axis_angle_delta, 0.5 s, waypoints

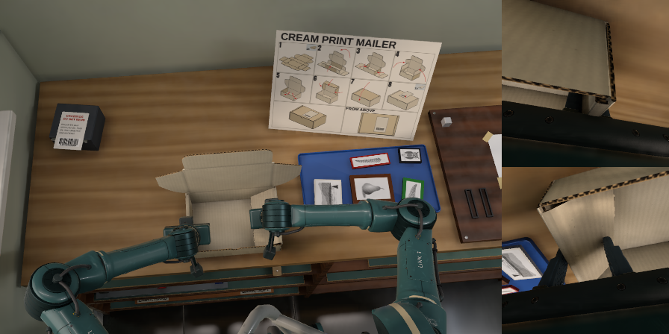R 442 -93 62, 27 -5 -96, 18 98 0, 51. L 482 115 22, 40 -7 -91, 19 98 1, 9. Base. Camera 94 60 1298, 37 -11 -92, -27 -96 0

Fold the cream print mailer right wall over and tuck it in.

right position: -0.4 -1.2 -2.6; rotation: -0.18 -0.98 0.01 8.8; gripper: 0.0
left position: 0.0 -0.1 -0.3; rotation: 0.00 -1.00 0.05 0.8; gripper: 0.0
base: -0.1 0.0 0.0
